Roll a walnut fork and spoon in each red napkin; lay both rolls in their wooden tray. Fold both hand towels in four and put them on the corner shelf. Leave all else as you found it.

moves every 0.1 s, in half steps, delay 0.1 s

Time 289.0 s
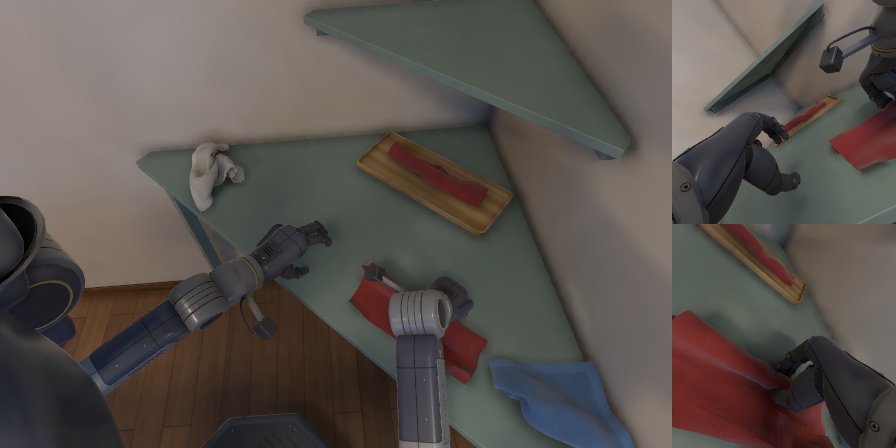C554 R535694331500600500567500574015t514524625i524554626m506555625r490540562l479540556e519665236 L478670350540582541443557441054t515488624i523418625m506419625r490460566l478461559e379665274

Rr500500497l500500498
Rl500500498
Rr500501497l500501498
hold
hold
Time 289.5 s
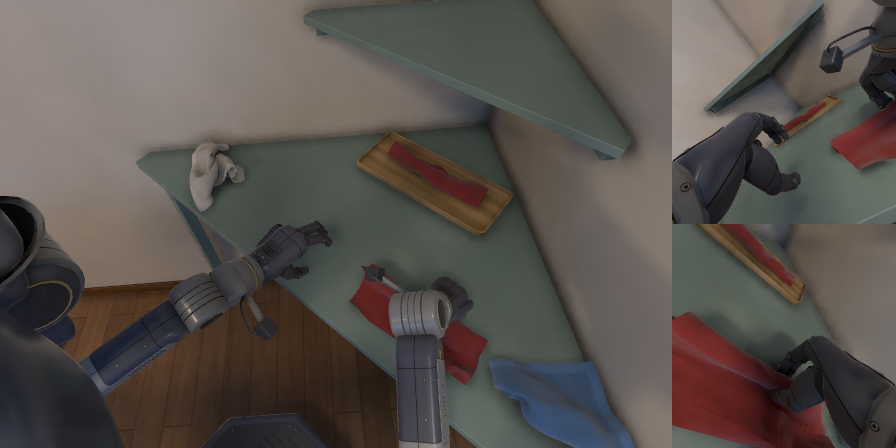C554 R535694331500600500567500574015t514525625i524554626m506555625r490540559l479540554e519665236 L478670350540582541443558441054t515488624i523418625m506419625r490460566l478461559e379665274

Rr500501499l500501498
R498500500
hold
R500500498r499501499
R500496498
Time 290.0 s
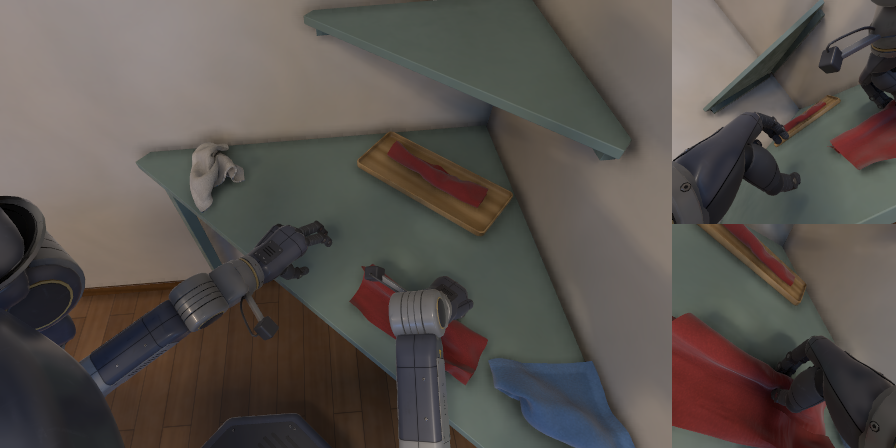C554 R535694331500600500567500574014t514525625i524554626m506555625r490542557l478541551e519665236 L478670350540582541443557441054t515488624i523418625m506419625r490460566l478461559e379665274

R498492498
R498488500
R498486500
R498486500
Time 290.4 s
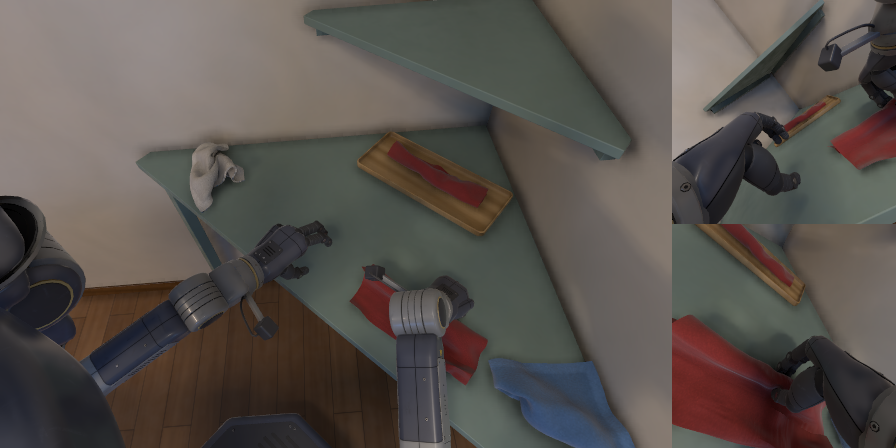C554 R535693331500600500568500574014t514525625i524554626m506555625r490542556l478542551e520665236 L478670350540582541443558441054t515488624i523418625m506419625r490460566l478461559e379665274

R500486498
R500484498
R500484498
R498488500
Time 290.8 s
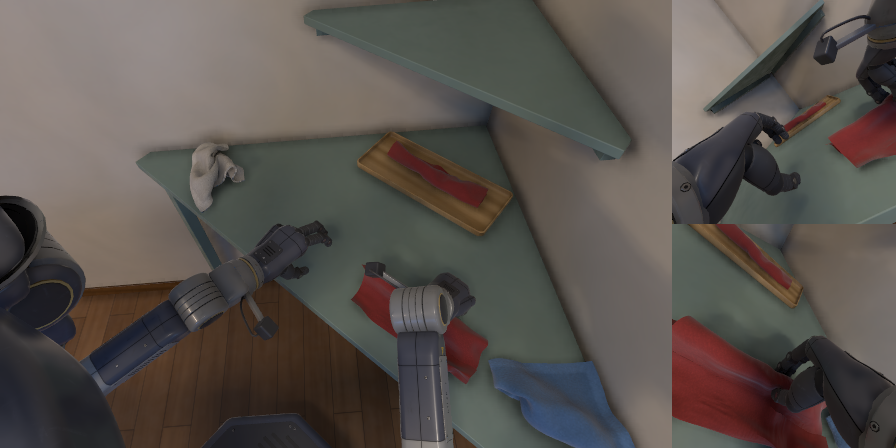C554 R535690331500600500567500574014t514525625i524554626m506555625r490542556l478542551e521664237 L478670350540582541443558441054t515488624i523418625m506419625r490460566l478461559e379665274

R498490500
hold
R498496500
hold
